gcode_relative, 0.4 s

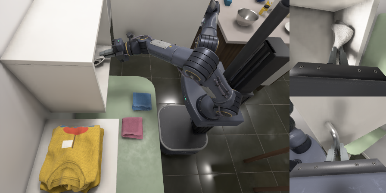R 227 -169 1171, 44 70 -57, 85 -53 0, 12. L 663 -46 1139, 94 -1 -34, -34 0 -94, 7. Base. Camera 532 553 1735, -10 -51 -85, -100 5 9

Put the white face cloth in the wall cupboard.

T1 G91 G1 X0.1 Y-0.3 Z-0.1 A0.0 B0.0 C0.0 S0.0
T2 G91 G1 X-7.0 Y0.2 Z-9.3 A-0.1 B3.2 C0.0 S4.3
